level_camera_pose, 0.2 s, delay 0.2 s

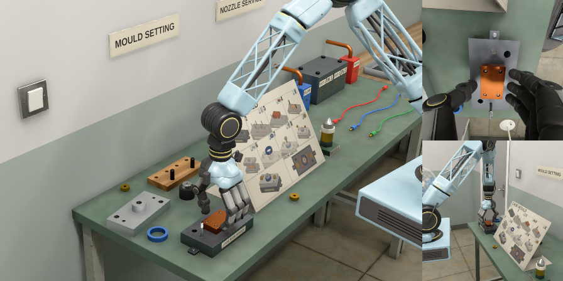R 42 951 1442, 0 100 0, 79 0 -62, 63, tips 0 -45 175, 30 41 178, 0 41 178, -30 41 178. Base. Camera 1023, 1 45 89, 100 -2 0
R510738610500600500579500438063t500500500i500500500m500500500r500500500 B500500500

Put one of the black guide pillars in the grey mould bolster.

R511738610500600500579500438114t500469504i500551497m500533503r500551497
